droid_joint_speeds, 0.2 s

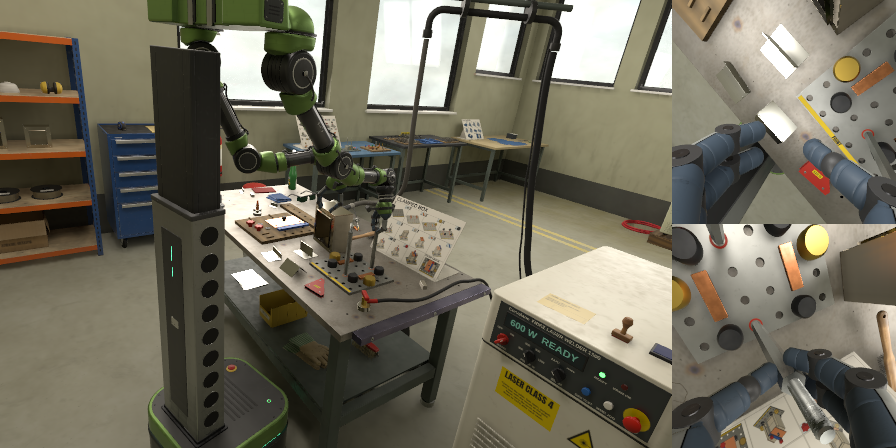R joints 0 34 46 -20 -90 -61, 655 -222 958, 14 26 -95, 43 85 30, 6, tips 0 -12 144, 12 8 146, -12 13 146. L joints -31 19 83 11 -81 151, 513 -39 1035, -15 25 -96, 48 -83 -29, 30, tips 0 24 146, 12 -23 147, -12 -23 147. Torso joints 839. Base. Camera -762 -1147 1617, 72 59 -36, 66 -74 10

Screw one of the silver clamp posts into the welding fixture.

[0.00, 0.03, -0.06, 0.63, -0.51, 1.98, 1.00, 0.000, 0.000, 0.000, 0.000, 0.000, 0.000, 0.000, 0.000, 0.000, 0.00, 0.00, -0.01, 0.00, 0.00, 0.00, 0.76, 0.000, 0.000, 0.000, 0.000, 0.000, 0.000, 0.000, 0.000, 0.000, 0.000, 0.000, 0.000, 0.00]
